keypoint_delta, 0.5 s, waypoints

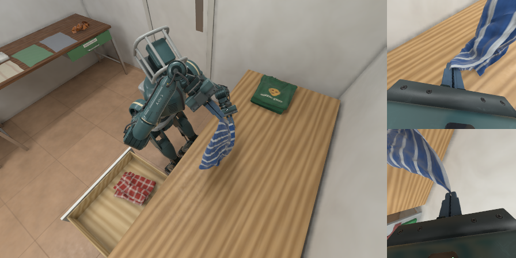R 77 483 396, 68 61 -42, 73 -62 29, 2. L 206 863 614, 33 57 -75, -94 31 -17, 2. Base. Camera 1902, -3 82 57, 100 4 0

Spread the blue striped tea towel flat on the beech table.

R477533490489512505483516495 L518448549509525525499523519 B500500500
